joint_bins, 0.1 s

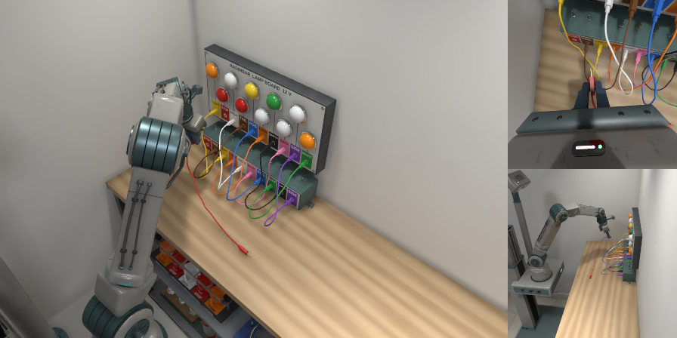R joints -5 27 43 92 -33 53 42, 542 326 177, 32 10 -94, 30 -96 0, 12. Torso joints 454. Base. Camera -45 -487 960, 53 51 -68, 69 -72 1

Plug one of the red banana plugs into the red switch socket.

111 141 123 102 122 145 141 1 128 128 128 128
